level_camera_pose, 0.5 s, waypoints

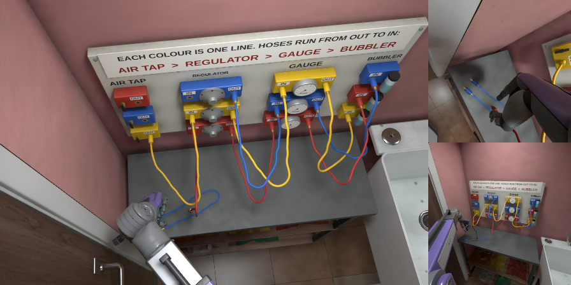R -160 1133 242, 43 89 -18, -35 34 87, 10, tips 15 27 122, 15 67 123, 6 36 87, -8 31 78, -18 32 70. Base. Camera 1277, 0 92 40, 100 0 0
R460783310543589482465534587010t500500500i500500500m500500500r500500500l500500500 B500500500

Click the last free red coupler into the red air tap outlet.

R464797316525589463518533593010m500500499r500500499
